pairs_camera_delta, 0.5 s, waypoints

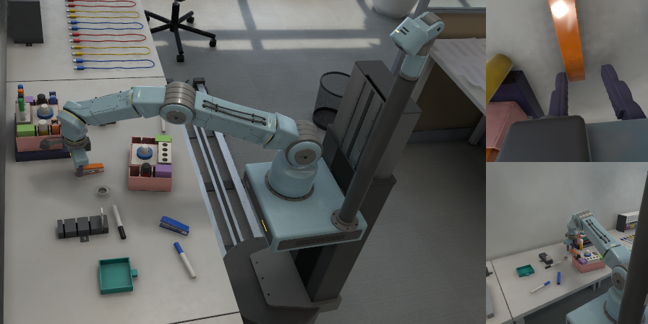R -531 5 1759, -16 72 68, 42 67 -61, 40. Base. Camera 1313, 16 -72 -67

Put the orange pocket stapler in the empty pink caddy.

position x=-1 y=+8 z=+6 rotation rx=+0.0 ry=+0.0 rz=+0.0 | base forward=+0 left=+0 turn_left=+0.0
